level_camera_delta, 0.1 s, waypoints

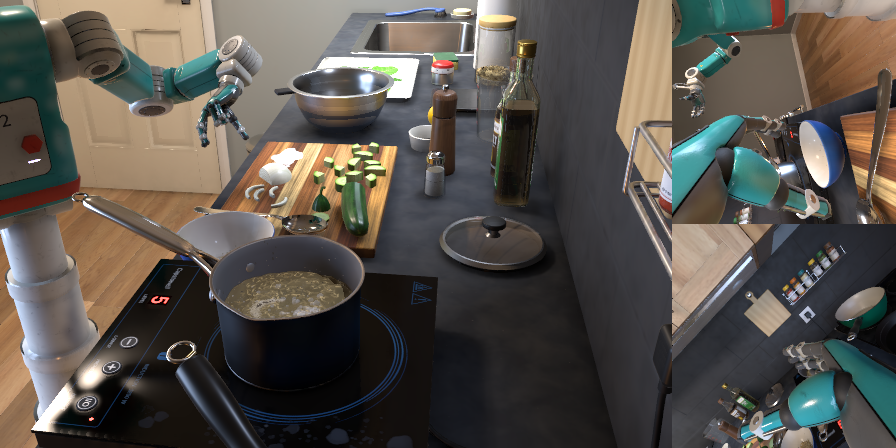R -420 139 690, 70 -10 70, 71 13 -69, 63, tips 10 -8 81, 14 69 82, 3 70 83, -8 70 80, -19 69 68. L -198 405 1069, 33 77 -56, 77 13 63, 63, tips 10 8 81, 16 -70 82, 4 -70 83, -6 -27 43, -14 -26 39. Camera 556, -1 47 88, 100 3 0

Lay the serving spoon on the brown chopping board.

R500500501500500500500 L503488503500500500500t500500500i500500500m500500500r500500500l500500500
